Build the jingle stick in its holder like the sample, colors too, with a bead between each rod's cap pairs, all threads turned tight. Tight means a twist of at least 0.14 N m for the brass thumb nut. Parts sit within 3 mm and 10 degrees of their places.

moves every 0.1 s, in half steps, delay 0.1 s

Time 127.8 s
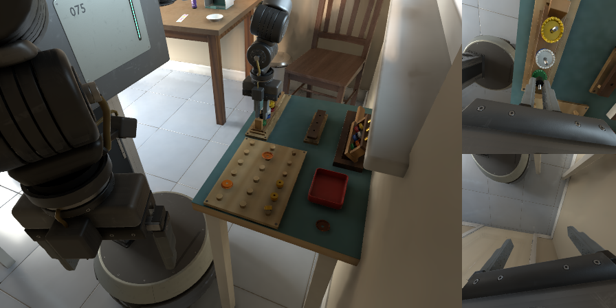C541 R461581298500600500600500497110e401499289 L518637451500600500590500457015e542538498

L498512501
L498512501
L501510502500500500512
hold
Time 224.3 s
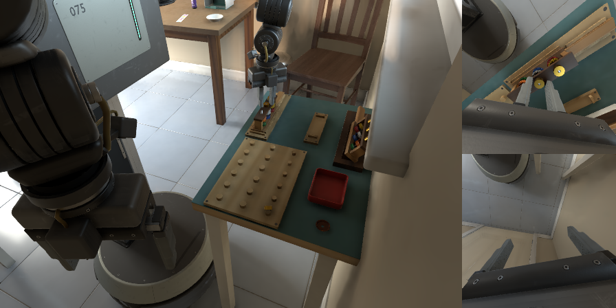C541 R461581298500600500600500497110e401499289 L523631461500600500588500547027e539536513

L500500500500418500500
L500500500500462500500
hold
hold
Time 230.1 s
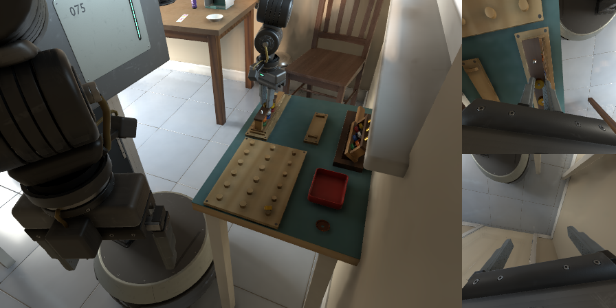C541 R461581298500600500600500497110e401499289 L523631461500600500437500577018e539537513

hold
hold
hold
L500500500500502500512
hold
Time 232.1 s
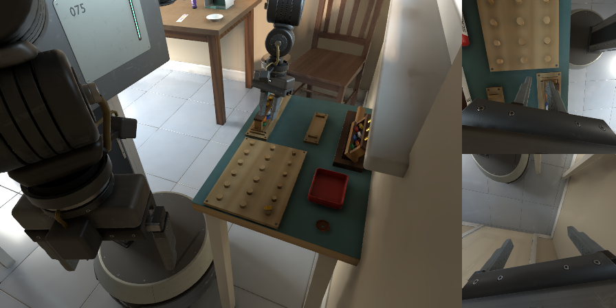C541 R461581298500600500600500497110e401499289 L521627430483596479421500561030e542538502

L490514382472466517500
L490514382471466515500e504550464
L492514381471466513500e502550465
L492514381470464511500e499558464
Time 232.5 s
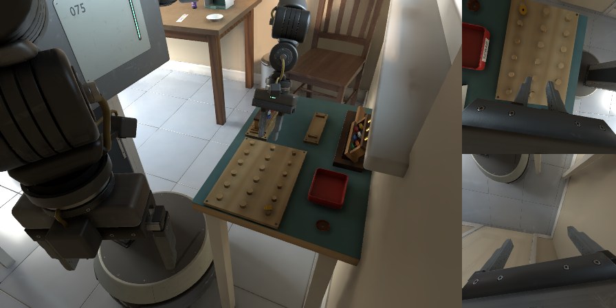C541 R461581298500600500600500497110e401499289 L519629407480589458409500542030e543548494

L491516379467464510500e496566461
L490518382467462508500
L491520386466462506500
L493524396472470504500
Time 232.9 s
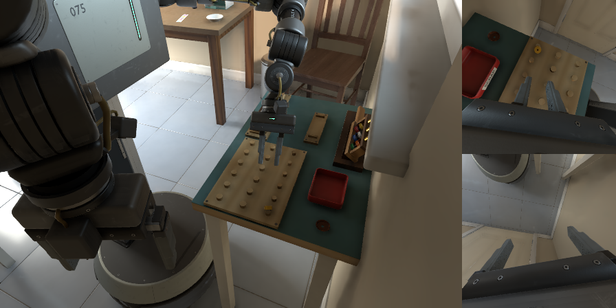C541 R461581298500600500600500497110e401499289 L517632387486578440402500522030e542557488

L493528408479480501500
L495530431489488500500
L496526455
L498516477
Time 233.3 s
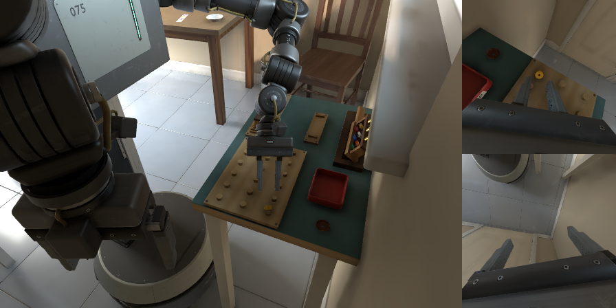C541 R461581298500600500600500497110e401499289 L515638370493571430400499509030e539571477

hold
L500502500
hold
hold
L500504494510502498500
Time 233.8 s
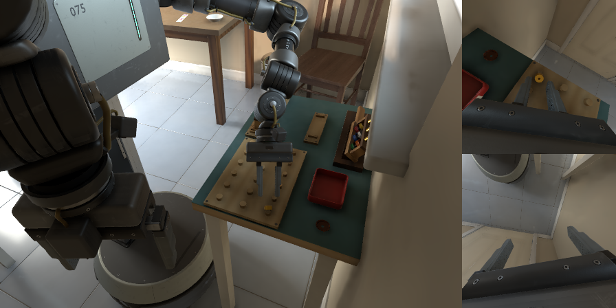C541 R461581298500600500600500497110e401499289 L515639369494570429400500509030e538572476

L498508490518502497500
L498514484516502498500
L497520482
L498520484
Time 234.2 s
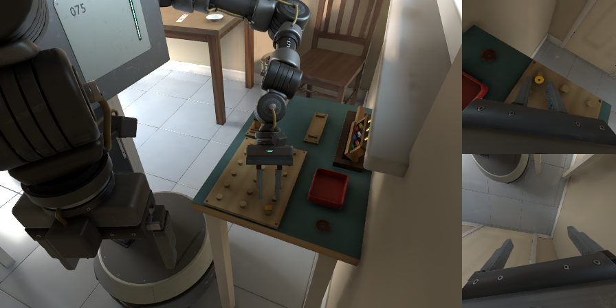C541 R461581298500600500600500497110e401499289 L515640367494576435400500510030e538569470

L500516487
L499510492
hold
hold
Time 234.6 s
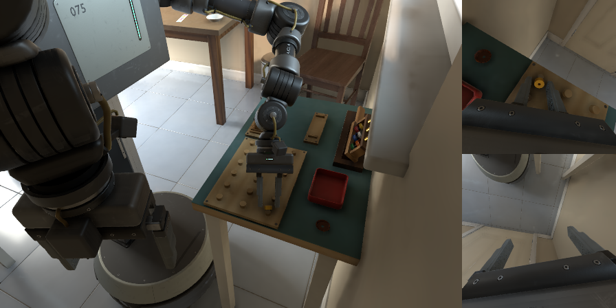C541 R461581298500600500600500497110e401499289 L515644364493577436401500510030e537571466

L500500500500500500470
hold
hold
hold
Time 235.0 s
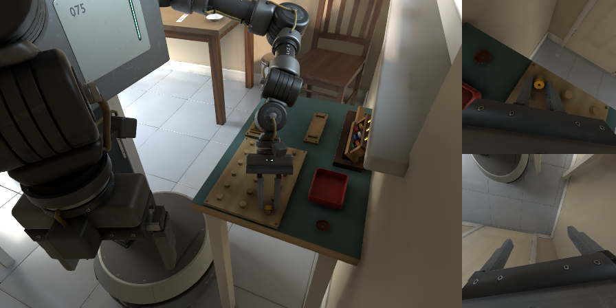C541 R461581298500600500600500497110e401499289 L515644364493577436401500510018e537571466

hold
hold
L499484503
L501466508500498500500
L501450525502492499500
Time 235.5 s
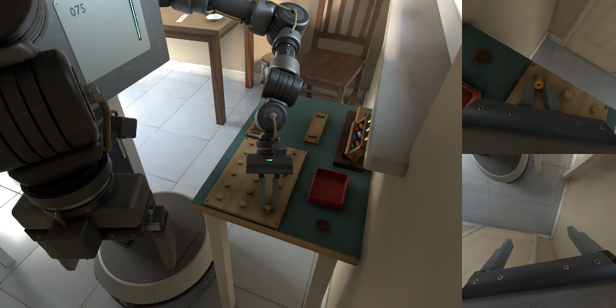C541 R461581298500600500600500497110e401499289 L515642364494577436400500510017e538569467

L502446544506482500500
L500456558513454501500e514448503
L501468566523430504500e504454466
L498480569526416505500
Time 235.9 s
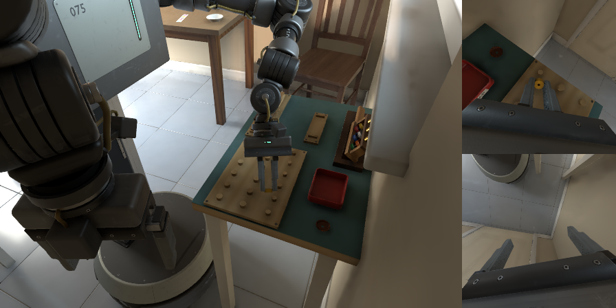C541 R461581298500600500600500497110e401499289 L515633373505580440401499490017e540561468

L501484572524416508500
L504486580523414511500e486428411
L506488590522412513500e479396410
Re500500500 L506488596521410516500e477372423
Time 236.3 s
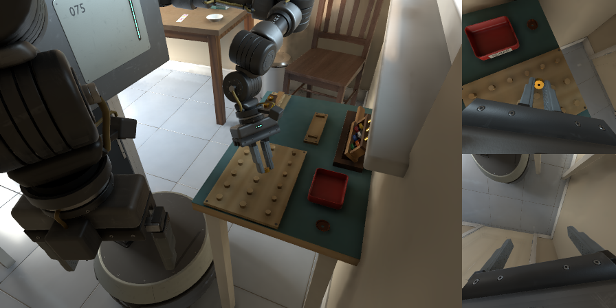C541 R461581297500600500600500497110e401499289 L515630388527589463421498439017e537548453

L505490599519408521500e475368445
L506490600515406524500e480382475
L506490602512406526500e497418516
L505490605506406528500e518458559
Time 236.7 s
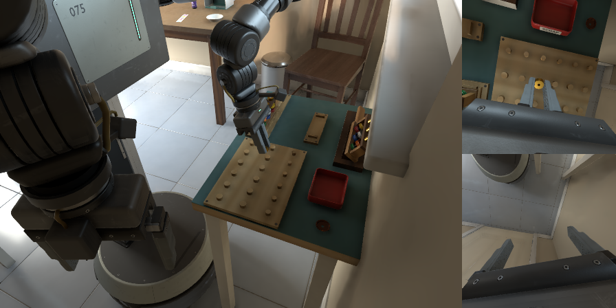C541 R461581297500600500600500497110e401499289 L516628404530595487462499407017e534531447

L505492603502406529500e529484589
L505490603498406529500e532494614
L504490601493406528500e529500634
L502490597488408526500e525514657
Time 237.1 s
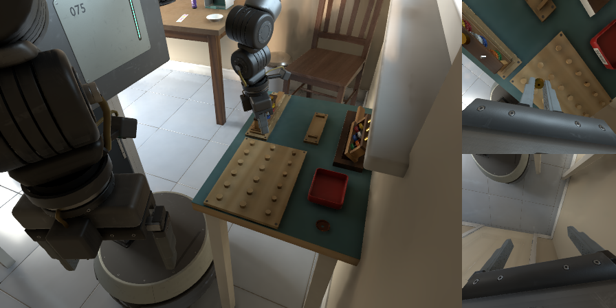C541 R461581298500600500600500497110e401499289 L518626426512599503532499405017e540525469

L503492593485410523500e514524668
L505496586484412519500e502528670
L503500576480416516500e486524657
L501510559485438512500e482524622
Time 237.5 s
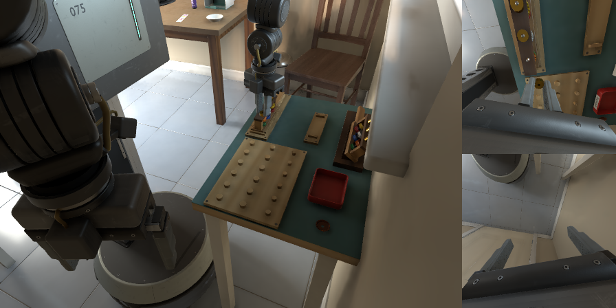C541 R461581298500600500600500497110e401499289 L518625441498600497575499434017e542529493

L500518545
L501518525
hold
L501502502
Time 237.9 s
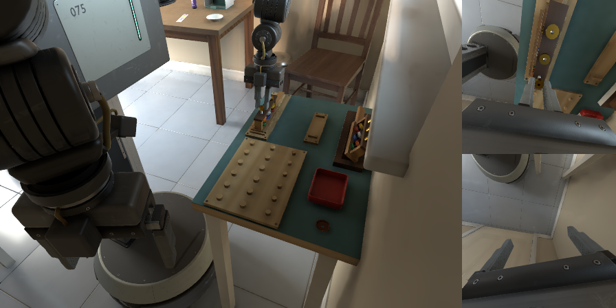C541 R461581298500600500600500497110e401499289 L519628451495599489590500457017e539533511

hold
hold
hold
L500502500
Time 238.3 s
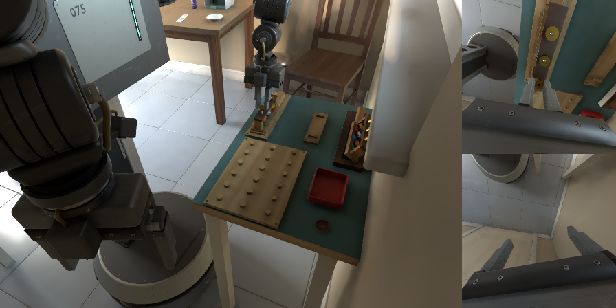C541 R461581298500600500600500497110e401499289 L519628451495599490590500457017e539533511

L500504500
L500508500
L500508500
L500508500
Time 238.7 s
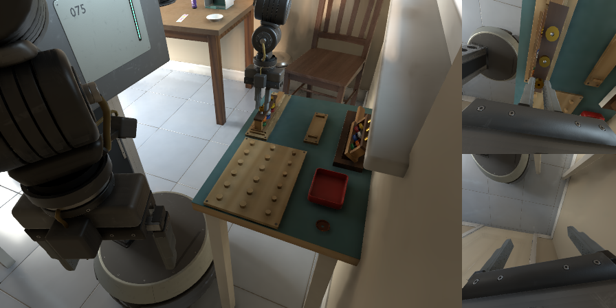C541 R461581298500600500600500497110e401499289 L519629451495599490590500457017e540534510

L500508500
L500510500
L500508500
hold
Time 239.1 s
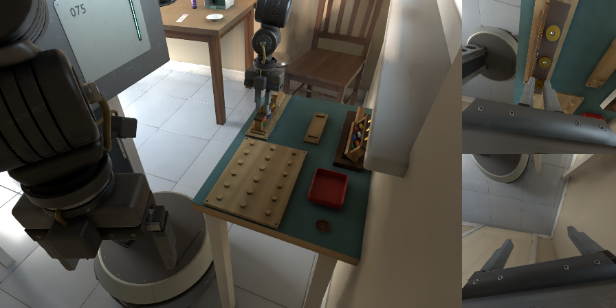C541 R461581298500600500600500497110e401499289 L519630451495599490590500457017e540535510

hold
L498502501510546492504
L498502501518594485500
L500502500515626484500e513486427
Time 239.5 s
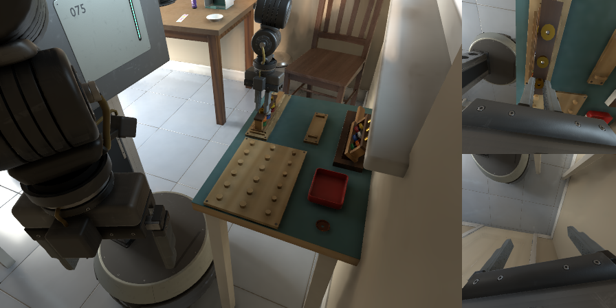C541 R461581298500600500600500497110e401499289 L519630451498600496575499434018e541534504

L499502498507630491500
L500502500501630497500
L498502501500630500500
L498502501500630500500e500496494
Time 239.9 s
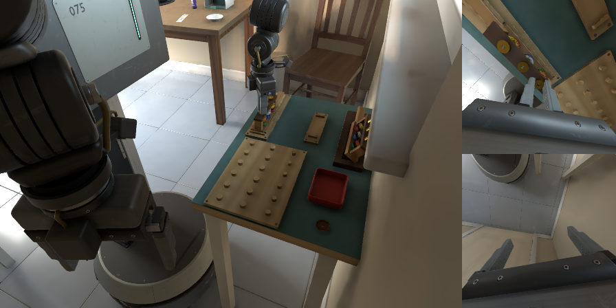C541 R461581298500600500600500497110e402499289 L519630451500600500510500400018e542533500

L500502500500628500500
L500502500502630499500
L498502501500628500500
L498502501500630500500
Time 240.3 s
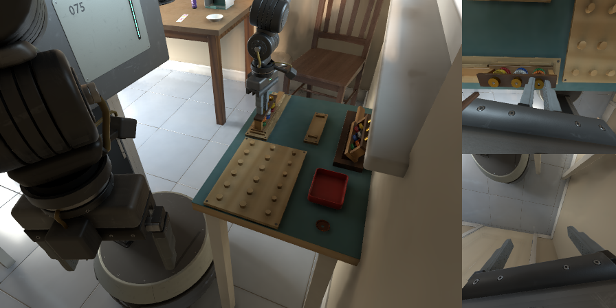C541 R461581298500600500600500497110e402499289 L519630451500600500424500435018e542533499

L498502501500628500500e500500500
L498502501500630500500
L498502501500628500500
L500502500500630500500e500500500
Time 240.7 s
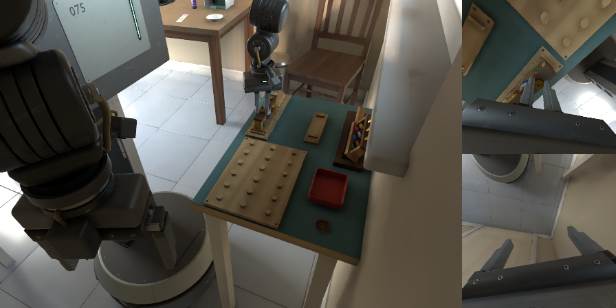C541 R461581298500600500600500497110e401499289 L519630451500600500401500516018e542533499

L501502502500628500500
L501502502500628500500
L501502502500628500500
L501502502500630500500e500498500
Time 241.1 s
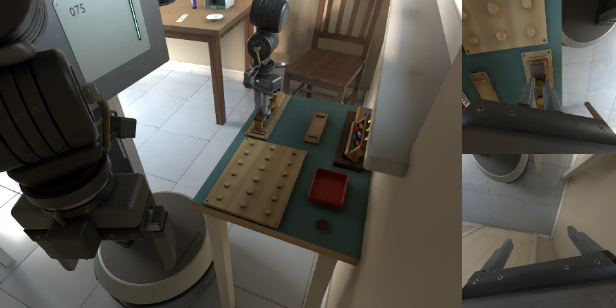C541 R461581298500600500600500497110e401499289 L518630451500600500447500585018e542534500

L501502502499620498510
L501502502499580498509
L500502500500524500500
L500500500500456500500
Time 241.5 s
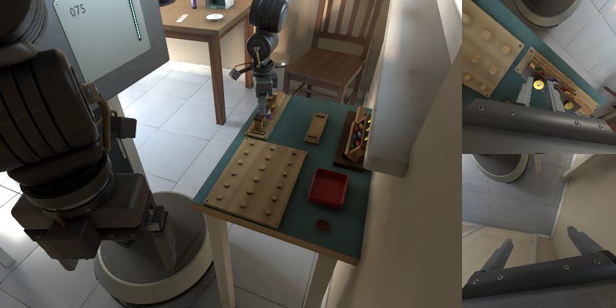C541 R461581298500600500600500497110e401499289 L518631451500600500499500600027e542534499

L500500500500404500500
L500500500500376500500e500494496
L500500500500370500500
L502500499500370500500
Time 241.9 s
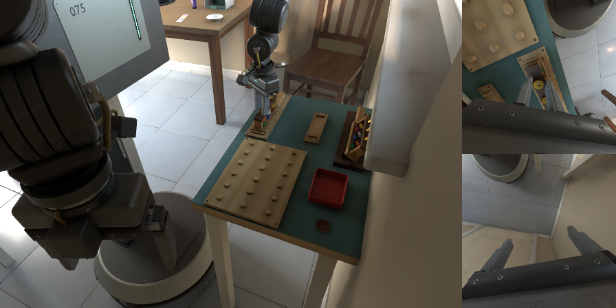C541 R461581298500600500600500497110e402499289 L519631451500600500433500575027e542533499

L500500500500370500500
L500500500500370500500e500500500
L498500501500370500500
L500500500500368500500
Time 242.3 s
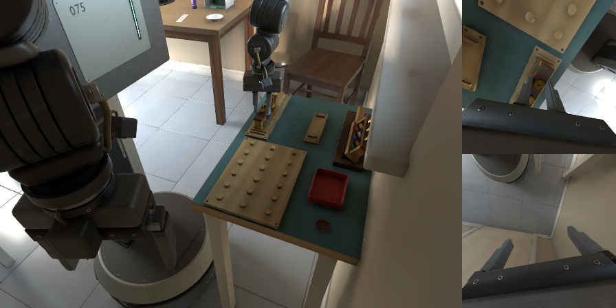C541 R461581298500600500600500497110e401499289 L519631451500600500400500497027e542534499

L500498500500368500500e500498500
L500500500500368500500
L500500500500370500500
L500502500500370500500e501498502
